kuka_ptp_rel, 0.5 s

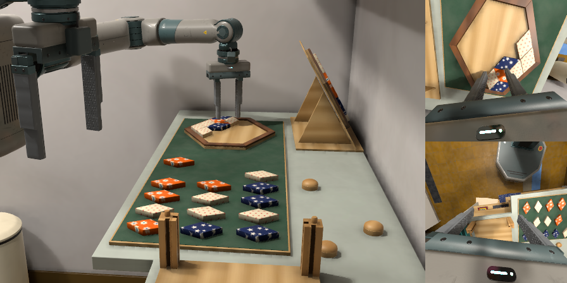R joints 120 46 -92 118 -62 98 -107, 475 -216 263, 0 0 -100, 0 100 0, 128. L joints 107 94 -103 101 -91 94 -48, 413 662 59, 0 1 -100, -83 -56 0, 52. Torso joints 589. Base. Camera 940 -812 500, -35 88 -32, 93 37 0

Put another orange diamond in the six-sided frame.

L: PTP_REL {A1 -2.66, A2 -2.39, A3 1.99, A4 13.56, A5 1.42, A6 -0.70, A7 -4.37}
